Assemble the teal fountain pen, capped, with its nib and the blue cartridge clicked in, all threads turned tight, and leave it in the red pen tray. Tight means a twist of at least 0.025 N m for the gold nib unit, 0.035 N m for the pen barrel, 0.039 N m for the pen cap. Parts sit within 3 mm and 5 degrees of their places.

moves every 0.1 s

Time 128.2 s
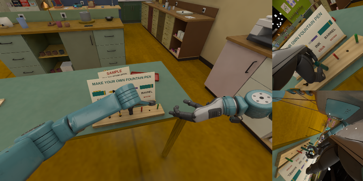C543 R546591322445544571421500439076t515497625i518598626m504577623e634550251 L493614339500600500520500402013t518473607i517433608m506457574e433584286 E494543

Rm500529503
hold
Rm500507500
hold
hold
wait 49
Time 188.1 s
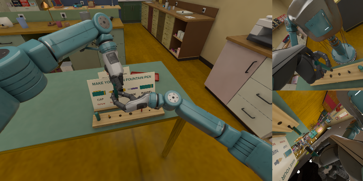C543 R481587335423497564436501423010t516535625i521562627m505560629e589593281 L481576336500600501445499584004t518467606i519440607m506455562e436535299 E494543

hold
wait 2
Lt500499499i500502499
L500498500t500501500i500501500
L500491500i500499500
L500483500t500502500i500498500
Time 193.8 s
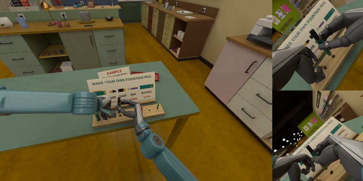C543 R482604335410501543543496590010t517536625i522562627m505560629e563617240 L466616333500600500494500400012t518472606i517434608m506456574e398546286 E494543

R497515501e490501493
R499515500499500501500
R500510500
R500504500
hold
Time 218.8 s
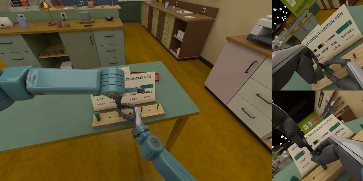C543 R481611335410510543542490590010t517536625i522562627m505560629e563617241 L480599336500600499541499409008t517469607i518437608m506457574e417541295 E494543

L500500498500449501500e547500512
L501501498500449501500e548487509
L501500499500449501500e548475505
L501499499500449501500e544487502
L501499499501456501500e532509501
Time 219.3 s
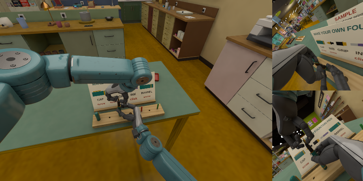C543 R481611335410510543542490590010t517536625i522562627m505560629e563617241 L480599336500600499598500478008t517469607i518437608m506457574e440536299 E494543

L501501499500467501500
L500501499500480500500
hold
L500500500500499500500
hold
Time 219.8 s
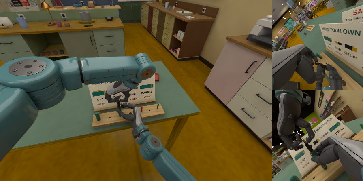C543 R481610335410510543542490590010t517536625i522562627m505560629e563617241 L480599335500600499600501503008t517469607i518437608m506457574e447540299 E494543

Lt500499500i500501500
L500500501t500495500i500505500
hold
L501500501i501505500
Lt500502500i501506500
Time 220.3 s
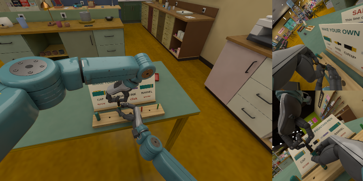C543 R481610335410510543542490590010t517536625i522562627m505560629e563617241 L481599336499600499600501503001t517465607i518442608m506457574e447540299 E494543

hold
Lt500501499i500501499
L499501500500508500500t500498498i500502497m500500498
L499501501500518500500t501496498m500500497
L499501501500531500500
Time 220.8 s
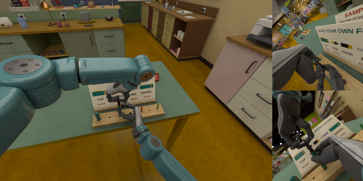C543 R481610335410510543542490590010t517537625i522563627m505560629e563617241 L480599336499600499599501485001t518466606i519444607m506457572e445539299 E494543

L499501501500543499500t501496499i501504499m500500497
L499502501499549499500t500497499m500500497
L499502501499550499500m500500497
L499502501499551499500m500500497
L500501501499551499500m500500497
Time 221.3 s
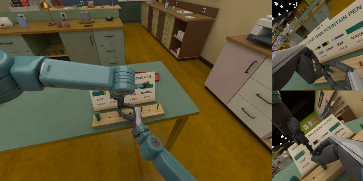C543 R481610335410510543542490590010t517537625i522563627m505560629e563617241 L480599336499600499548499412000t518465606i519444608m506457568e426534297 E494543

L500501501499551499500
L500502501499551499500i500504498m500500497
L500502501500551499500
L500501501499551499500
L500501501499551499500m500499498
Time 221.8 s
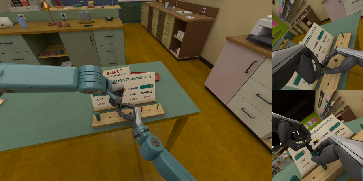C543 R481610335410510543542490590010t517537625i522562627m505560629e563617241 L480599337498600498457498410000t518465606i519444608m506456565e405535290 E494543

L500502501499550499500
L501502501498549498500
L501502502498549498500
L501502502500552499500
L501502501500554499500
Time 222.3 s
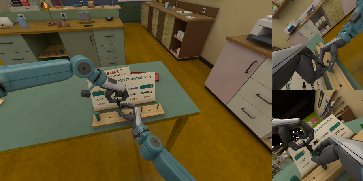C543 R481610335410510543542490590010t517536625i522562627m505560629e563617241 L481599337498600499402498480001t518465606i519444608m506456563e403541289 E494543

L501502499499553499500
L501502498498552499500
L501502498498552499500
L501502498499551500500
L501502498499544500500
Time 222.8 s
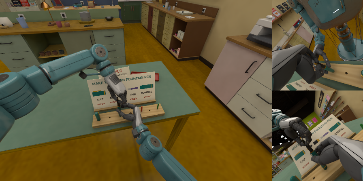C543 R481610335410510543542490590010t517537625i522562627m505560629e563617241 L481599337500600500425500567001t518465606i519444608m506456563e425549297 E494543

L501501498499534500500
L500501498499521501500
hold
hold
L500500500
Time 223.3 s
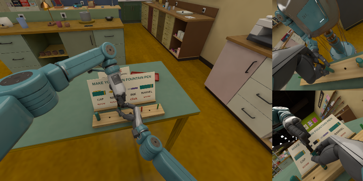C543 R481610335410510543542490590010t517537625i522562627m505560629e563617241 L481599336500600499445500583001t518465606i519444608m506456563e437548299 E494543

L500500500t500499500i500502499
L500500500499500501500t500501500i500499500
L501500501499498501500
L501500501499489501500t500502500i500498500
L500500501500477501500t500503500i500498500
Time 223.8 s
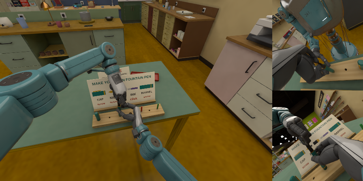C543 R481610335410510543542490590010t517537625i522562627m505560629e563617241 L482599337498600498436500577003t518467606i518442608m506456563e437548299 E494543

L498500501501463501500t500504500i499496500
L498500501501451501500t500502500i499496500e440503487
L499500501501446500500i499496500m500500501
L499499501501446500500m500501505e449494481
L499500500500449499500m500500506
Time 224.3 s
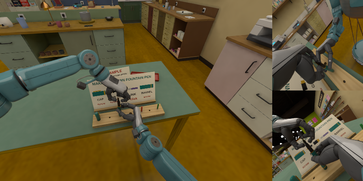C543 R481611335410510543542490590010t517537625i522562627m505560629e563617241 L481599338497600498400497497008t518470606i518437608m506456566e410549292 E494543

L499500500501453499500m500500506e470482486
L499500500501457500500t500500501m500500506
L499499499500459500500m500501505
L499500499500459500500e497490498
L498500499500457500500m500500502
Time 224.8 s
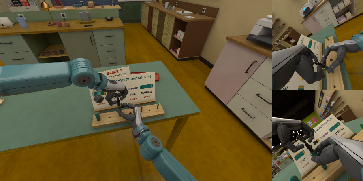C543 R481610335410510543542490590010t517537625i522562627m505560629e563617241 L480599337498600498431497428008t518470607i518437608m506457573e400540288 E494543

L499500500501455500500
L499499501501452501500
L500500500501448501500
L500500499501446501500e536501517
L500500499501445501500
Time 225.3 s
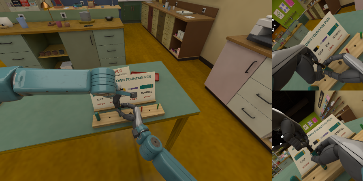C543 R481611335410510543542490590010t517537625i522562627m505560629e563617241 L480599337499600498516498401008t518470607i518437608m506457574e411540293 E494543

L500500499501444502500
L500501498500444502500e550500513
L501501498500445502500e551482509
L501500498501445502500e552475505
L501499499501450502500
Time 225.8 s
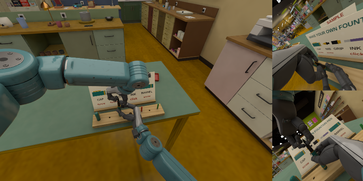C543 R481611335410510543542490590010t517537625i522562627m505560629e563617241 L480600336498600498592501461008t518470607i518437608m506457574e437536299 E494543

L501499499501461501500
L501500499500475500500
L500500500500488500500
L500500500
hold
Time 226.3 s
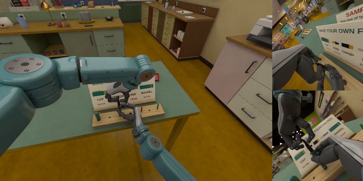C543 R481611335410510543542490590010t517537625i522562627m505560629e563617241 L480599336499600498600501492008t518470607i518437608m506457574e445539299 E494543

hold
Lt500495500i501506500
hold
L501500501
Lt500499500i501506500
Lt500503500i500506500
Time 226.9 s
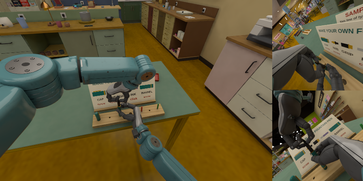C543 R481611335410510543542490590010t517537625i522562627m505560629e563617241 L481599336499600498600501492001t517465607i519442609m506457574e446539299 E494543

Lt500501498i500502498
L499501500500505500500t501497497i501503497m500500497
L499501500500515500500t501493496i501504496
L499501501500527500500m500500497
L499501501499539499500t500493498i501507497m500500497
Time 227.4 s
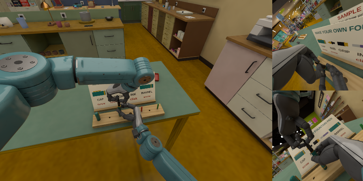C543 R481611335410510543542490590010t517537625i522563627m505560629e563617241 L480600336498600498596501471000t518465605i519444608m506457571e442537299 E494543

L499501501499547499500m500500497
L499501501499551499500m500500497
L500502501499551499500m500500497
L500502501499551499500
L500502501498551499500t501494497m500500497
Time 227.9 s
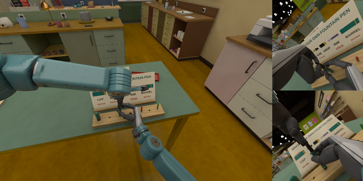C543 R481611335410510543542490590010t517537625i522562627m505560629e563617241 L480599336498600499535499406000t517465606i519444608m506456567e421533296 E494543

L499501501498551499500
L500501501499551498500i501507496m500500497
L500502501499551498500
L500502501498551498500
L500502501498551498500m500499499
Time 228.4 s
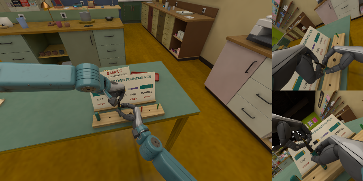C543 R481611335410510543542490590010t517536625i522562627m505560629e563617241 L481599337498600498445497417000t517465606i519444608m506456563e403534289 E494543

L501502501498549498500
L501502502498549498500
L501502502499552499500
L501502500499553498500
L501502499499552498500
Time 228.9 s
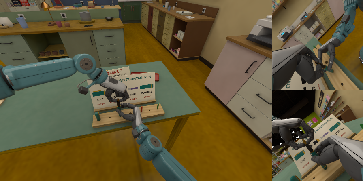C543 R481611335410510543542490590010t517536625i522562627m505560629e563617241 L481600337498600499400498495001t518465606i519444608m506455563e407544291 E494543

L501502499498552499500
L501502499498552499500
L502502498498552499500
L501502497498547500500
L500501498499537501500
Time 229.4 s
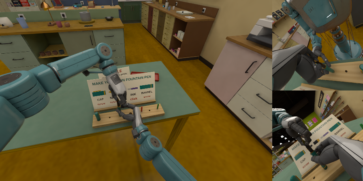C543 R481611335410510543542490590010t517536625i522562627m505560629e563617241 L482599337499600499436501577000t519465605i518444608m506455563e434548299 E494543

L500501498499524501500
L499501499499511501500
hold
Lt499495499i502508495
hold
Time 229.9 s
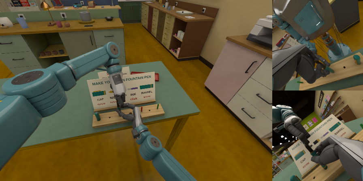C543 R481611335410510543542490590010t517536625i522562627m505560629e563617241 L482599336499600499454501589000t519465605i519444608m506455563e444547299 E494543

L500500500500500500500t499497499i501505497
Lt500500499i500501500
L499500499499500500500t500501500i499499500
Lt500502500i499498500
L500497500t500503501i499497500
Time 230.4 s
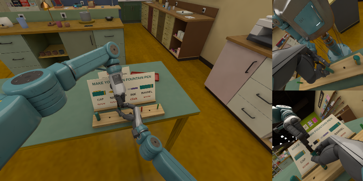C543 R481611335410510543543490590010t517536625i522562627m505560629e563617241 L481599336499600498454501589002t519466605i518442608m506455563e443547299 E494543

L501490500t500503500i499497500
L500482500500499500500t500508501i499491499m500501504
L498478500500498500500t499508500i499490499m500501506
L496481500500494500500t498505501m500500507
L495489499500488500500m500500506
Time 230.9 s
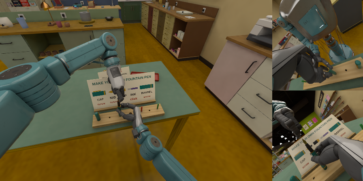C543 R481611335410510543542490590010t517536625i522562627m505560629e563617241 L480590336498600498449501586016t518475606i517432608m506456569e440544299 E494543

L492496499500483500500i500499500m500500505
L491499499500482500500m500500504
L490500498500481500500e466501495
L491500498500481500500
L490499498500481500500
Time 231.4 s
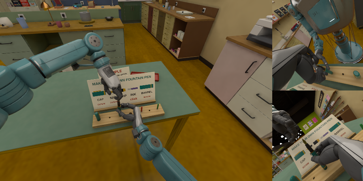C543 R481611335410510543542490590010t517536625i522562627m505560629e563617241 L476590335498600498423500564016t517475607i517431608m506456574e423545297 E494543

L490500498500482499500
L490500498500482499500
L491500498500481500500
L491500498500481500500
L490500498500482500500e475497488
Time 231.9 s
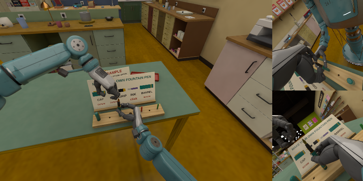C543 R481611335410510543542490590010t517536625i522562627m505560629e563617241 L471590334499600498406500533016t517474607i517431608m506456574e408546292 E494543

L490500499500482500500
L491499499500481500500
L491500498501481500500
L490500498501482500500
L490499498500482500500
